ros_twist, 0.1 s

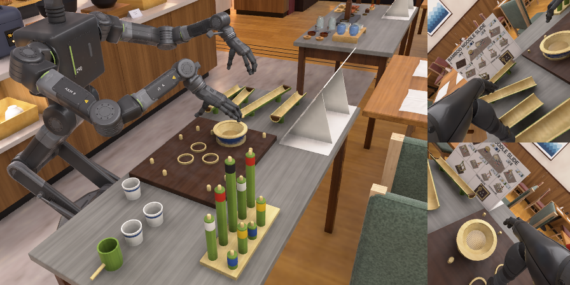R 610 -18 134, 1 2 -100, 100 5 1, 96, tips 16 -33 109, 22 127 110, 4 128 111, -13 128 107, -29 121 89. L 610 354 174, 0 0 -100, -93 36 0, 96, tips 15 12 123, 21 -106 124, 4 -106 125, -13 -107 122, -28 -104 102. Base. Camera 961 -1163 801, -26 80 -54, 96 27 -6

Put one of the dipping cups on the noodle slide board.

right_twist: {linear: {x: -0.137, y: -0.215, z: 0.023}, angular: {x: -0.04, y: 0.00, z: -0.17}}
right_gripper: {position: 0.096}
right_thumb: {thumb_x: 0.000, thumb_y: 0.000, thumb_z: 0.000}
right_index: {index_x: 0.000, index_y: 0.000, index_z: 0.000}
right_middle: {middle_x: 0.000, middle_y: 0.000, middle_z: 0.000}
right_ring: {ring_x: 0.000, ring_y: 0.000, ring_z: 0.000}
right_little: {little_x: 0.000, little_y: 0.000, little_z: 0.000}
left_twist: {linear: {x: 0.000, y: 0.000, z: 0.000}, angular: {x: 0.00, y: 0.00, z: 0.00}}
left_gripper: {position: 0.096}
left_thumb: {thumb_x: 0.000, thumb_y: 0.000, thumb_z: 0.000}
left_index: {index_x: 0.000, index_y: 0.000, index_z: 0.000}
left_middle: {middle_x: 0.000, middle_y: 0.000, middle_z: 0.000}
left_ring: {ring_x: 0.000, ring_y: 0.000, ring_z: 0.000}
left_little: {little_x: 0.000, little_y: 0.000, little_z: 0.000}
cmd_vel: {linear: {x: 0.000, y: 0.000}, angular: {z: 0.00}}
